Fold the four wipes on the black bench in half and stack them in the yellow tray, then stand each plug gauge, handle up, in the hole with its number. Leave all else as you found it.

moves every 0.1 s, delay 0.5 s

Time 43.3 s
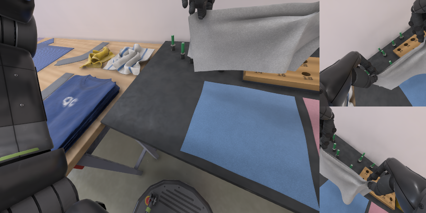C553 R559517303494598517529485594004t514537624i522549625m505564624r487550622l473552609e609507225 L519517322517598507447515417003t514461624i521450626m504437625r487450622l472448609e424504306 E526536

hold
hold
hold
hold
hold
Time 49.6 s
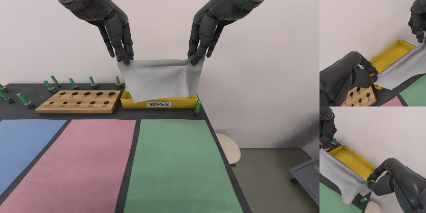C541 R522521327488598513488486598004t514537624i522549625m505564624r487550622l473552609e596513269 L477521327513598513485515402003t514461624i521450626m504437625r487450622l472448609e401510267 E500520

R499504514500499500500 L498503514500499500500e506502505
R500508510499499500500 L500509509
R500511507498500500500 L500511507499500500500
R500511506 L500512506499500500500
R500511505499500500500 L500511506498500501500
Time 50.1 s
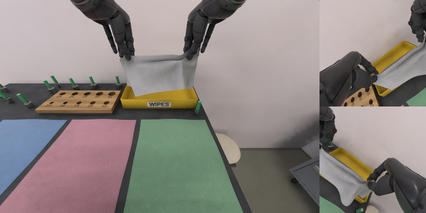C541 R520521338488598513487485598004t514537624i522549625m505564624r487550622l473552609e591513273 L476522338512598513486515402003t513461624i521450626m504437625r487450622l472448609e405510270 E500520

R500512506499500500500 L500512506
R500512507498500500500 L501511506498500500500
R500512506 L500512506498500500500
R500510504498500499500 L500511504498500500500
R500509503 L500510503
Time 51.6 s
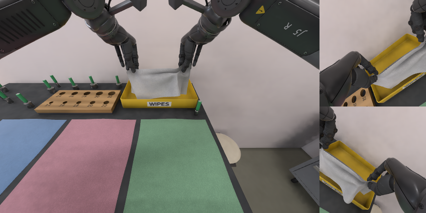C541 R520536347489599505487493599004t514537624i522549625m505564624r487550622l473552609e589520278 L476536347512599505487507401003t513461624i521450626m504437625r487450622l472448609e407517276 E500520

R500507507499500499500 L500507506
R500507508 L500507507
R500507507 L500506507500500500500
R500506506 L500506507
R500506506 L500506506
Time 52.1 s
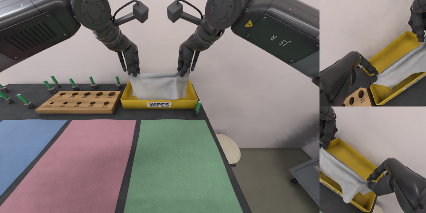C541 R520542350489599503486495599004t514537624i522549625m505564624r487550622l473552609e588523280 L476542350511599503487504401003t513461624i521450626m504437625r487450622l472448609e408520277 E500520

R500505506 L500507506
R500505505 L500505505499500500500
R500503504499500500500 L500503504
hold
hold
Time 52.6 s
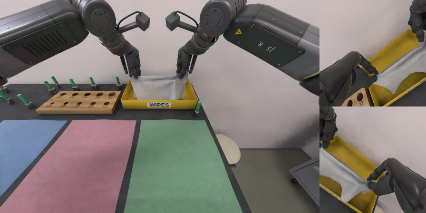C541 R520546354490599502486496599004t514537624i522549625m505564624r487550622l473552609e587525281 L476545354511599502487504401003t513461624i521450626m504437625r487450622l472448609e409521279 E500520

R500499499 L500499499
hold
hold
hold
hold
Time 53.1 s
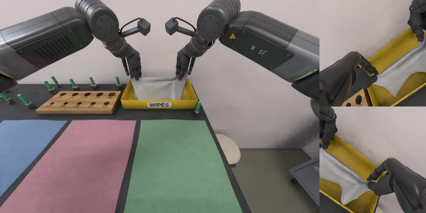C541 R520548356489599501486497599004t514537624i522549625m505564624r487550622l473552609e585526282 L476548356511599501487503401003t513461624i521450626m504437625r487450622l472448609e410523280 E500520

hold
R499498498
hold
hold
hold
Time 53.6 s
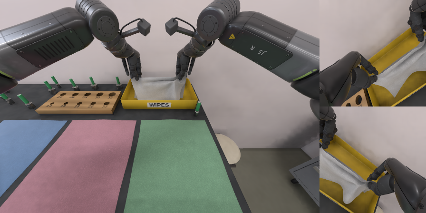C541 R520548357490599501486497599004t514537624i522549625m505564624r487550622l473552609e585526282 L476548356511599501487503401003t513461624i521450626m504437625r487450622l472448609e410523280 E500520

R500500500 L500500501
R501502502 L500501502
R501505505 L500504504
R501506507 L500505506
R500506507 L500506507
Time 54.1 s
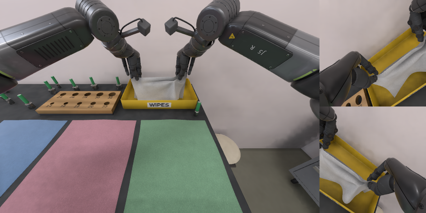C541 R520548356490599501486497599004t514537624i522549625m505564624r487550622l473552609e585526282 L476548356511599501487503401003t513461624i521450626m504437625r487450622l472448609e410523280 E500520

R500505507 L500506507
R500506507 L500505507
R501506507 L500505507
R501506507 L500505507
R501505507501500501500 L500506507
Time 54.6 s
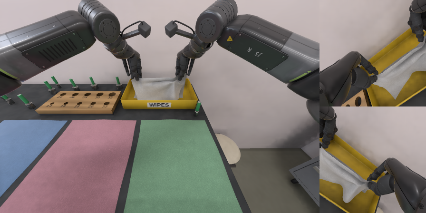C541 R520550358490599501486497599004t514537624i522549625m505564624r487550622l473552609e585527283 L476550358511599501486503401002t513461624i521450626m504437625r487450622l472448609e411524281 E500520

R500506507 L500506507
R501506507 L500506507
R500507507 L500506507501500500500
R500507508 L500507507
R500508507 L500508507
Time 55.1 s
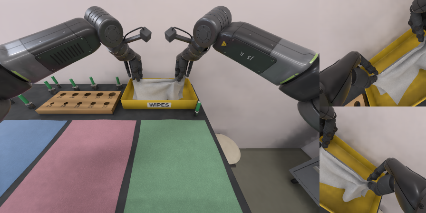C541 R520553362490599501486497599004t514537624i522549625m505564624r487550622l473552609e583529284 L476553362511599501487503401002t513461624i521450626m504437625r487450622l472448609e413526282 E500520

R500507507 L500508507
R501507507 L500507507
R500507507 L500507506
R500508507 L500508506
R500507506 L500507506
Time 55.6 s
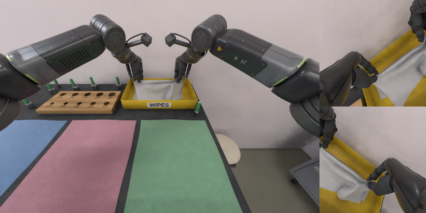C541 R520557366489599502486497599004t514537624i522549625m505564624r487550622l473552609e581531285 L476557366511599502487503401002t513461624i521450626m504437625r487450622l472448609e415528284 E500520

R500506505 L500506505
R500505504 L500505504
R500505502 L500505503
R500505502 L500505503
R500505502 L500505502
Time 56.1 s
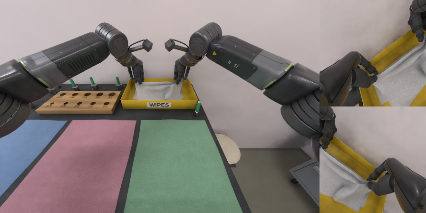C541 R520561370489599502486497599004t514537624i522549625m505564624r487550622l473552609e579533286 L476561370511599502487503401002t513461624i521450626m504437625r487450622l472448609e417531285 E500520

R500504502 L500504502e505501503
R500503502 L499503502e505501503
R500502501 L500501501e505501503
L500500500e504501502
hold
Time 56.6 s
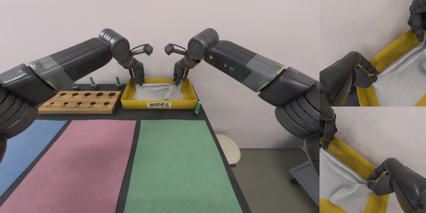C541 R520565373489599502486497599004t514537624i522549625m505564624r487550622l473552609e578535287 L476565373511599502486503401002t513461624i521450626m504437625r487450622l472448609e419533286 E500520

hold
hold
hold
hold
L500499498
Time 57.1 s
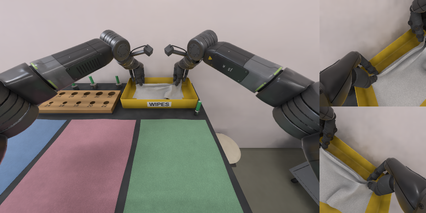C541 R520566373489599502486497599004t514537624i522549625m505564624r487550622l473552609e577535287 L476565373511599502487503401002t513461624i521450626m504437625r487450622l472448609e419532286 E500520

hold
L499499498t503493498
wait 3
R500496497 L500496497
R500493495 L500493494
R500489491 L500489491
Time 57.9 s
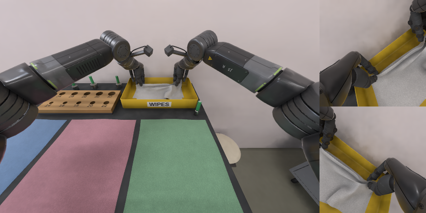C541 R520566374489599502486497599004t514537624i522549625m505564624r487550622l473552609e577535287 L476566373511599502487504401002t513461624i521450626m504437625r487450622l472448609e419532286 E500520

R500487489 L500486489
R500486488 L500485489
R501485488499500499500 L500485488
R501485488 L500486488499500500500
R500485489 L500485488
R500485489 L500484488
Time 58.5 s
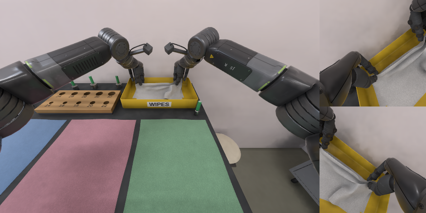C541 R520563371489599502486496599004t514537624i522549625m505564624r487550622l473552609e579534286 L476563371511599502487504401002t513461624i521450626m504437625r487450622l472448609e417530285 E500520

R500485488 L501485489
R500485488 L501485489
R500485488 L501485488
R500484487 L500484486
R500484485 L499484485
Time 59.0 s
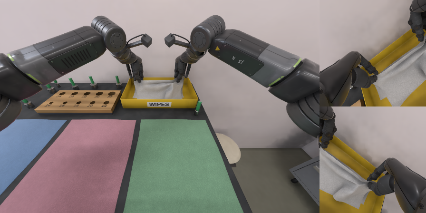C541 R520557367489599501486497599004t514537624i522549625m505564624r487550622l473552609e580531285 L476557366511599502487503401002t513461624i521450626m504437625r487450622l472448609e415528284 E500520

R500484483 L499483484
R500484483 L500484484e497489495
R500483484 L501484484e497490495
R500485484 L500484484
R500490484 L500490484
